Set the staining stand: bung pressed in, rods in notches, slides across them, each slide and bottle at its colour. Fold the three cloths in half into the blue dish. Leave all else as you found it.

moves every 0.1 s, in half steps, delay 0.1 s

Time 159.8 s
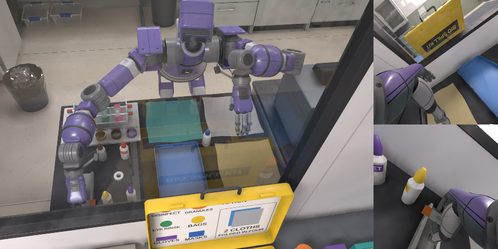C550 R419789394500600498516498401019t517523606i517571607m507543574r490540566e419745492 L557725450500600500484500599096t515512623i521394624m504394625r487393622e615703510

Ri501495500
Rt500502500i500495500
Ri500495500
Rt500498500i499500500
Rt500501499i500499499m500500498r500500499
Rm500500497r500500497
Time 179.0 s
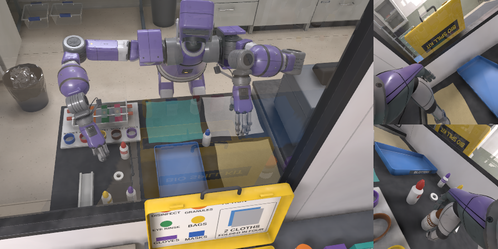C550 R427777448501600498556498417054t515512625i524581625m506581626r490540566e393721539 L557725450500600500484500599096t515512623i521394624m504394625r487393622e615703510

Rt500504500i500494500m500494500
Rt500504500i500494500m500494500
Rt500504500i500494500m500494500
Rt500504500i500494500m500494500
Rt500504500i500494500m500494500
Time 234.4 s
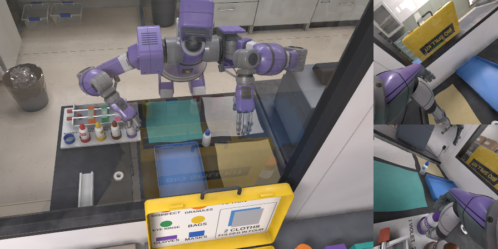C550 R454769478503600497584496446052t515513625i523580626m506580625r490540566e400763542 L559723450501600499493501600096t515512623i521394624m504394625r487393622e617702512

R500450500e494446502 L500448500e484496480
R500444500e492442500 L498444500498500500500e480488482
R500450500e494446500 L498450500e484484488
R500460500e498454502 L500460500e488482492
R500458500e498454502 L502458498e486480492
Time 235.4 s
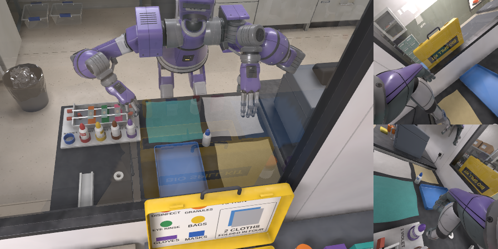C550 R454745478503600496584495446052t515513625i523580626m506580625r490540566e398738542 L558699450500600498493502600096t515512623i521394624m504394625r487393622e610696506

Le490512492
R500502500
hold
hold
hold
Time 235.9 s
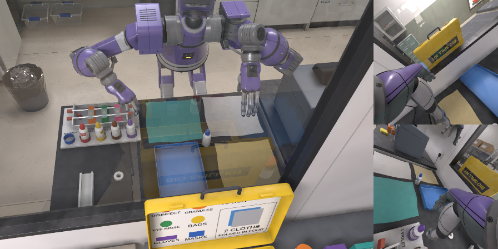C550 R454744478503600497584496446052t515513625i523580626m506580625r490540566e398736543 L559699450500600499493501600096t515512623i521394624m504394625r487393622e608698504

R502500498
R506502496500500498500
R514502494500502496500e504508492
R520504490502502492500e508514486
R528506488502502490500e512516482
R536506484502500488500e512516478
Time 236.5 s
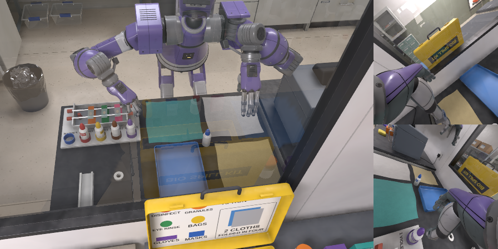C550 R457745477506600498583494445052t515513625i523580626m506580625r490540566e399737541 L558699450500600499493501600096t515512623i521394624m504394625r487393622e608698504

R544506482502500488500e516518472
R552506480504500486500e518520466
R558504478504500486500e522520460
R566504478504498486500e522520458
R574500478502496486500
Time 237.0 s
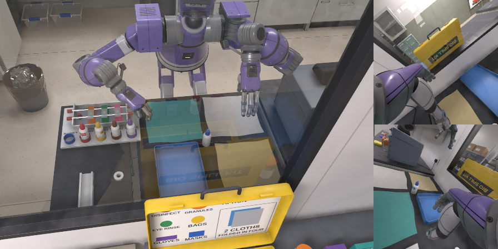C550 R469747472517599501582486445052t515513625i523580626m506580625r490540566e403741533 L558699450500600499493501600096t515512623i521394624m504394625r487393622e608698504

R584498480504496484500
R592496482504494486500e534510442
R596494488502492488500e534502440
R598492492502492490500e534494438
R598492496502490492500e536488436
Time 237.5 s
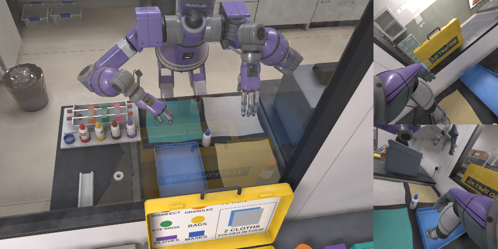C550 R492746468528596506583479448052t515513625i523580626m506580625r490540566e411744518 L558699450500600499493501600096t515512623i521394624m504394625r487393622e608698504

R600492500502490496500e538480434
R598494506500490500500e538472434
R590496510500490502500e536466438
R584500512498488504500e536458440
R576504514496490506500e534454446
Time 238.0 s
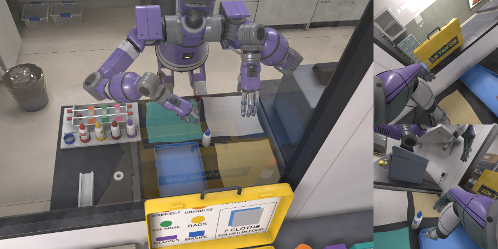C550 R517745469528595510587479455052t515513625i523580626m506580625r490540566e421738501 L559699450500600499493501600096t515512623i521394624m504394625r487393622e608698504

R568508514496492510500e534448450
R558512514494494512500e532446456
R546514510494494512500e530444462
R536516508494496512500e526444468
R528518504492496512500e524444472
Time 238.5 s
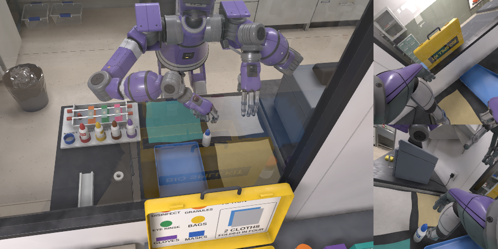C550 R533747472519598508592486463052t515513625i523580626m506580625r490540566e430724489 L559699450500600499493501600096t515512623i521394624m504394625r487393622e608698504

R520518502492498512500e520448478
R512518500494500512500e516456484
R506514496494500512500e514460488
R504514494494500510500e514460490
R502512494494500508500e512466492
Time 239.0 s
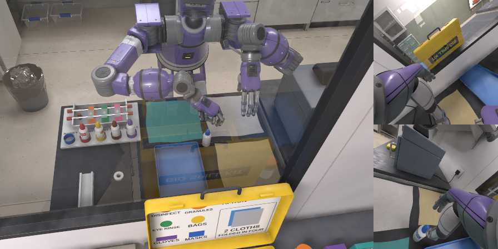C550 R537752472507600503593494465052t515513625i523580626m506580625r490540566e436712483 L558699450500600499494501600096t515512623i521394624m504394625r487393622e608698504

R500508496496502506500e510476494
R498504498498502504500e504486498
R498502498498500502500e500492500
hold
hold
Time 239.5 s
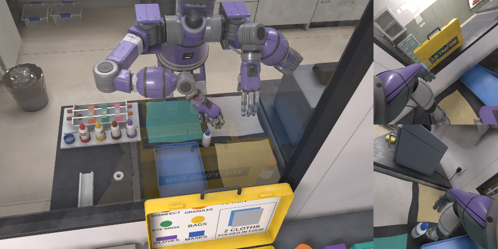C550 R537754471503600499593497464052t515513625i523580626m506580625r490540566e438706482 L558698450500600499494501600096t515512623i521394624m504394625r487393622e608697504

hold
R500506502t500498500i500502500m500502500
R500514502
R500526500
R502534500
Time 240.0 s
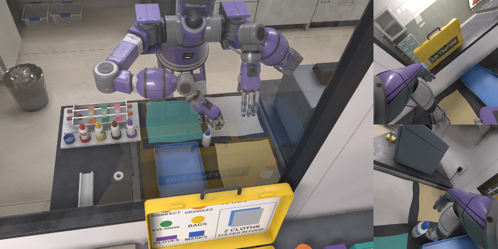C550 R537756471503600499593497464055t515512625i524582626m506582625r490540566e438707482 L559699450500600499493501600096t515512623i521394624m504394625r487393622e608698504

R502544500
R500552500
R500554500
R500554500
R500548500
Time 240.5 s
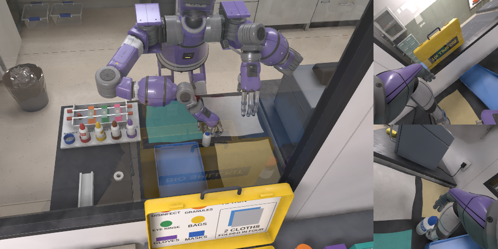C550 R537768471503600499593497464055t515512625i524582626m506582625r490540566e438714482 L558699450500600499493501600096t515512623i521394624m504394625r487393622e608698504

R500538500e502516502
R500530500
R500520500
R500512500
hold
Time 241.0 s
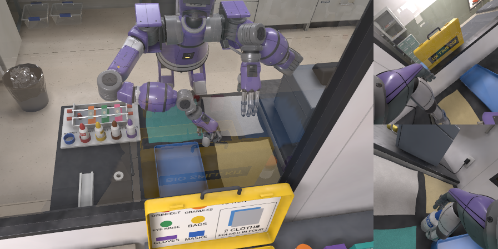C550 R537776471503600499593497464055t515512625i524582626m506582625r490540566e439719483 L558699450500600499493501600096t515512623i521394624m504394625r487393622e608698504

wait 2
Rt500505500i500495500m500495500
hold
Rt500505500i500495500m500495500
Rt500504500i500494500m500495500
Rt500504500i500494500m500495500
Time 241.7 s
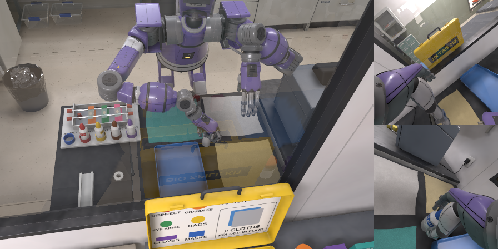C550 R537777471503600499593497464046t515516625i523577626m506577625r490540566e439719483 L559699450500600499493501600096t515512623i521394624m504394625r487393622e608698504

Rt500504500i500494500m500495500
Rt500505500i500494500m500495500
Rt500505500i500494500m500495500
Rt500505500i500494500m500495500
Rt500500499i500499499m500495500
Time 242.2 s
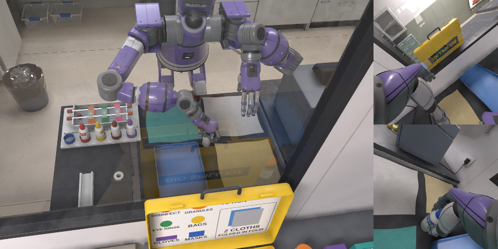C550 R537777471503600499593497464032t515522625i524568626m506569625r490540566e439719483 L558699450500600499493501600096t515512623i521394624m504394625r487393622e608698504

Rt500503499i500497499m500499500
Rt500509498i500496499m500499499
Rt501514498i499494499m500498499r500500497
Rt501511498
Rm500496499r500500497
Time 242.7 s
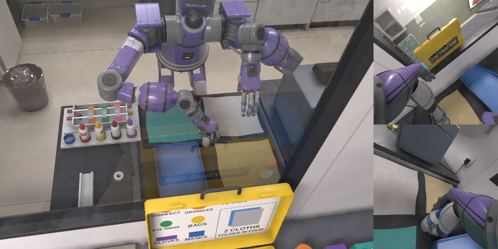C550 R537777471503600499593497464029t515523624i524566626m506567625r490540565e439719483 L558699450500600499493501600096t515512623i521394624m504394625r487393622e608698504

Rr500500497
hold
Rt501510498r500500497
Ri499493498r500501497
Rt501511498m500496498
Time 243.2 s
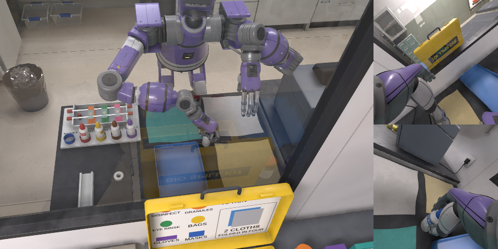C550 R537777471503600499593497464029t515523624i524566626m506567625r490540560e439719483 L558699450500600499493501600096t515512623i521394624m504394625r487393622e608698504

Rr500501498
Rr500501498
Rt501512498
Rr500501499
Rm499496499
R500496500
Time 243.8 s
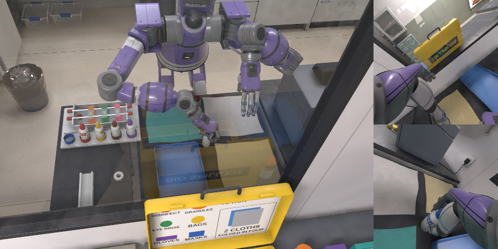C550 R537777471503600499593497464029t515523625i524566625m507567625r490542556e439719483 L558699450500600499493501600096t515512623i521394624m504394625r487393622e608698504

R500490500t502513497m500495498
R500484500i499493498
R500478500
R500470500
R500462500
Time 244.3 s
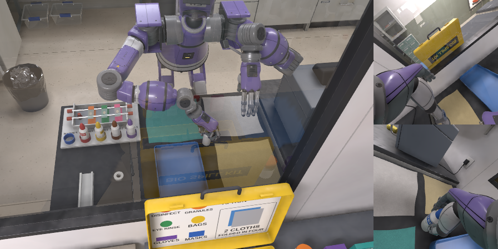C550 R537774471503600499593497464028t515523624i524566625m506567625r490543556e438717483 L558699450500600499493501600096t515512623i521394624m504394625r487393622e608698504

R498458500
R494454500
R486460496
R474470490500504500500e480474508
R462482484500508500500
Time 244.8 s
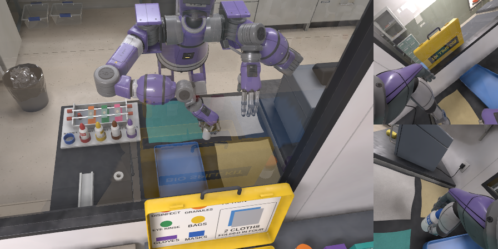C550 R535763470503600499593497464028t516523624i524566625m506567625r490543556e437712483 L559699450500600499493501600096t515512623i521394624m504394625r487393622e608698504

R454492482500508500500
R448500480500508500500
R446502480500508500500
R448500480500508500500
R448498480500508502500
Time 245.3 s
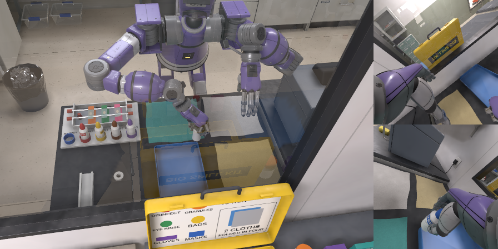C550 R524761466503600499591497458028t515523624i524566625m506567625r490543556e426710488 L558699450500600499493501600096t515512623i521394624m504394625r487393622e608698504

R448500480502508502500
R448500480500508500500
R448500480500508500500
R446500480500508500500e468494530
R448500480500508500500e468490530
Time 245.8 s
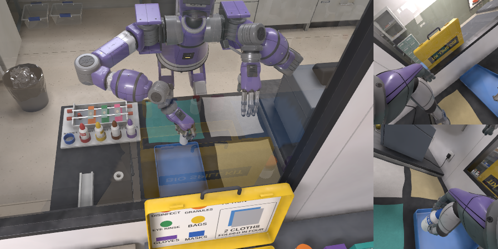C550 R510761460502600499587497451028t516523624i524566625m506567625r490543556e417709496 L558699450500600499493501600096t515512623i521394624m504394625r487393622e608698504

R448500480500508500500
R448500480500510500500
R448500480500510500500
R448500480500508502500
R446498482500508502500
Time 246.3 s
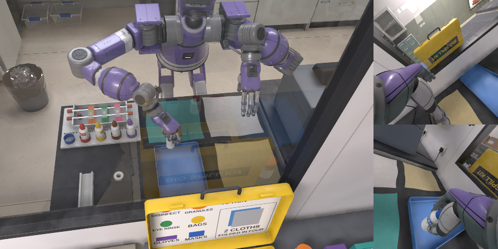C550 R496761455503600498583497444028t516523624i524566625m506567625r490543556e409708504 L558699450500600499493501600096t515512623i521394624m504394625r487393622e608698504

R446500486500508500500
R444500488500508500500
R442500490500510500500
R444500492500510500500
R444500494500510500500
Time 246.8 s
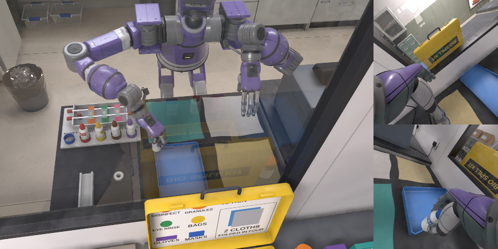C550 R482761451502600498579497438028t516523624i524566625m506567625r490543556e403708512 L558699450500600499493501600096t515512623i521394624m504394625r487393622e608698504

R444500494500510500500
R444500494500508500500
R444500494500508500500
R444500492500510502500
R444500492500510502500
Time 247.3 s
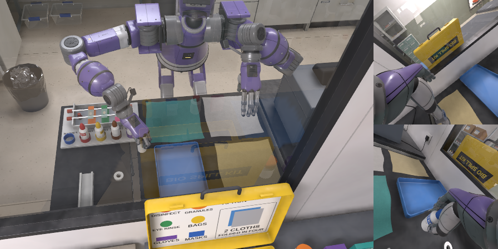C550 R467761450502600498573497432028t516523624i524566625m506567625r490543556e398707521 L559699450500600499493501600096t515512623i521394624m504394625r487393622e608698504

R444498494500508500500
R444498494500508500500
R444500492500510500500
R444500492500510500500
R444500494500508500500
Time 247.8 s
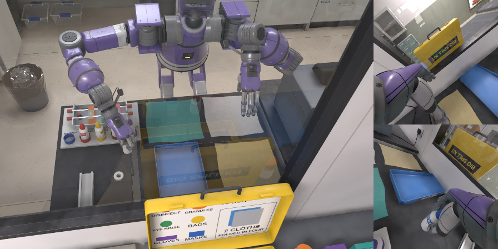C550 R453761448502600498567497426028t516523624i524566625m506567625r490543556e395707528 L558699450500600499493501600096t515512623i521394624m504394625r487393622e608698504

R444500494500508500500
R444500494500510500500
R442500492500510500500t500513498m500495499
R444500492500510500500
R444500494500510502500
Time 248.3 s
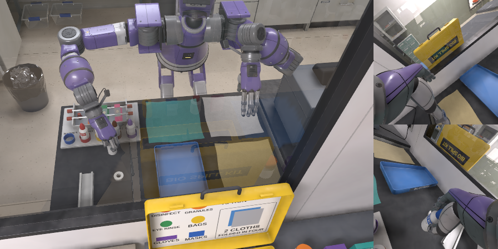C550 R438761446502600498561497421028t516523624i524566625m506567625r490543556e394706533 L558699450500600499493501600096t515512623i521394624m504394625r487393622e608698504

R446500494500510502500
R446500494500508500500
R444498492500508500500
R442498492500510500500
R444500494500510500500
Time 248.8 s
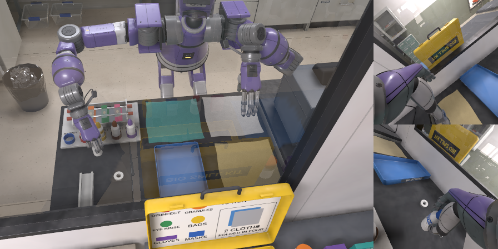C550 R424761444502600498554497416028t515523625i524566625m506567625r490543556e393705536 L559699450500600499493501600096t515512623i521394624m504394625r487393622e608698504

R444500498500510500500
R446500502500508502500
R446500508500508502500
R446500514500508500500
R446500518500506500500
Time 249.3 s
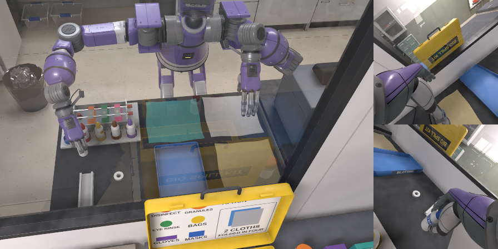C550 R409761444501600497548497412028t515523625i524566625m506567625r490543556e392705538 L559699450500600499493501600096t515512623i521394624m504394625r487393622e608698504

R446500520500506500500e496504520 Le500500502
R448500520500508500500
R452498526
R460498532500504500500
R470500540502504500500
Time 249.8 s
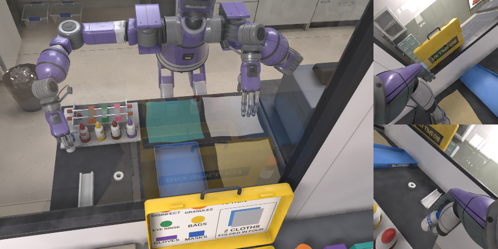C550 R396761449501600497542497409028t515523625i524566625m506567625r490543556e392705543 L559699450500600499493501600096t515512623i521394624m504394625r487393622e608698504

R482500546e496500544
R488500554t502513497e496504552
R492500556e500500556 L500500500
R492502550
R492508542
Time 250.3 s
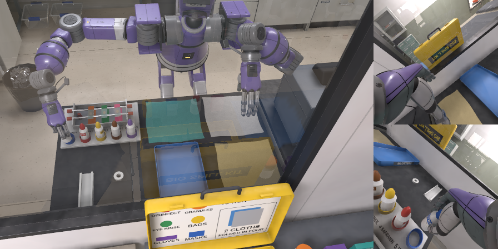C550 R391761461501600497541497409028t515524625i524566625m506567625r490543556e391704555 L558698450500600499494501600096t515512623i521394624m504394625r487393622e608697504

R496510526
R498518514
R498522506
R498520502
R500512500
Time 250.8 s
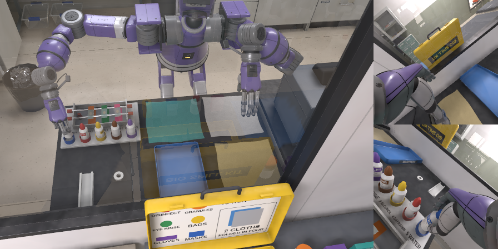C550 R390765467501600498541498409028t516524625i524566625m506567625r490543556e391704560 L559699450500600499493501600096t515512623i521394624m504394625r487393622e608697504

hold
hold
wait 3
R500502500
R500504500
R502508500
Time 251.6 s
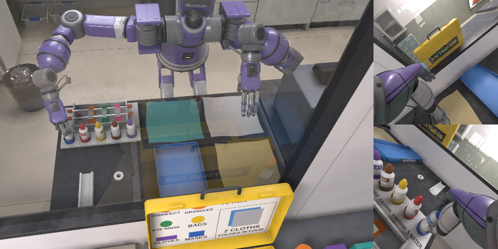C550 R390766468501600498541498409028t516524625i524566625m506567625r490543556e391704560 L558699450500600499493501600096t515512623i521394624m504394625r487393622e608697504

R502510500
R500510500
R500512500
R500512500
R500512500
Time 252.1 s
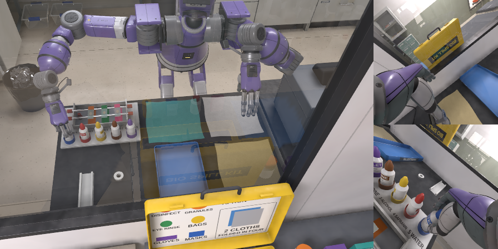C550 R390769468501600498541498409028t516524625i524566625m506567625r490543556e391704559 L558699450500600499493501600096t515512623i521394624m504394625r487393622e608697504

R500512500
R502512500
R502512500
R500510500
R500508500
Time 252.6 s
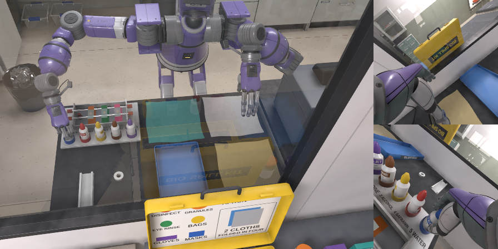C550 R390772468501600498541498409028t515524625i524566625m506567625r490543556e391704559 L558699450500600499493501600096t515512623i521394624m504394625r487393622e608697504

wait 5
Rt501508498i499496499m500496498
Rt500502500i500499500m500499500
Rt500499500i500501500m500501500
Rt500499500i500502500m500502500
Rt500499500i500502500m500502500
R500502500t500498500i500503500m500503500
Rt500494500i500508500m500506500r500499502
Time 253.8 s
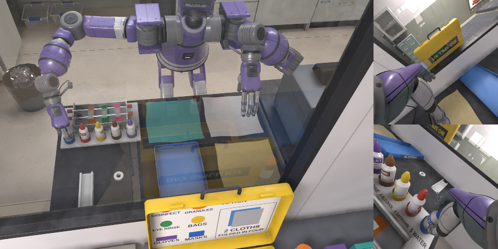C550 R390773468501600498541498409032t515521625i524568625m506569625r490543556e391704558 L559699450500600499493501600096t515512623i521394624m504394625r487393622e608697504

Rt500491500i500511500m500510500r500499505
Rt500494500i500509500r500498506
Rr500498506
Rr500499505
hold
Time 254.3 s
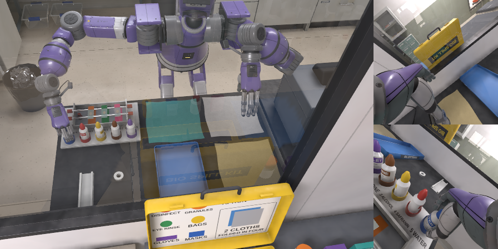C550 R390773467501600498541498409051t515513625i524580625m506580625r490540563e391705558 L558699450500600499493501600096t515512623i521394624m504394625r487393622e608697504

hold
hold
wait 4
R500490500
R500480500
R500466500
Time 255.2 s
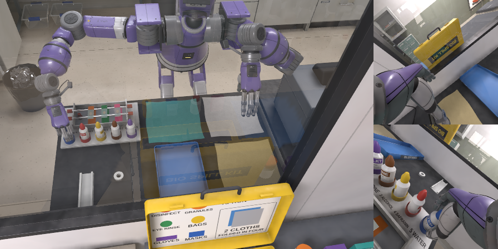C550 R390772468501600498541498409052t515513625i524580625m506580625r490540566e391704558 L558699450500600499493501600096t515512623i521394624m504394625r487393622e608697504

R500456500
R500444500
R500436500
R500440500
R500448500
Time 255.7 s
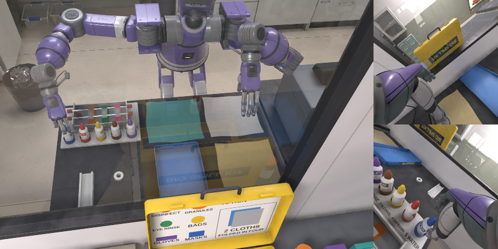C550 R390759468501600498541498409052t515513625i524580625m506580625r490540566e391703561 L559699450500600499493501600096t515512623i521394624m504394625r487393622e608697504

R500462500
R500474500
R500486500
hold
hold
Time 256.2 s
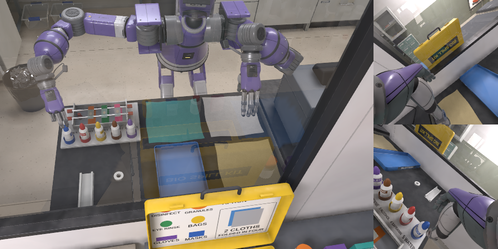C550 R390751468501600498541498409052t515513625i524580625m506580625r490540566e391702561 L558699450500600499493501600096t515512623i521394624m504394625r487393622e608697504

hold
B497498501
B490493504
B479485508
B468477512
B459471514
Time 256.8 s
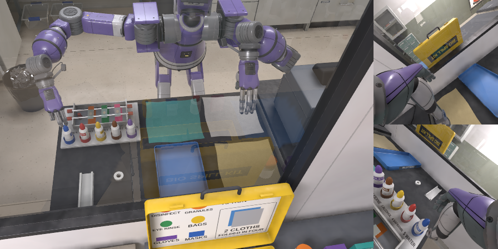C550 R387751470501600498542498409052t515513625i524580625m506580625r490540566e388702563 L556699455500600499492501600096t515512623i521394624m504394625r487393622e605697509

B454468516
B451465518
B452466518
B456469516
B461473514
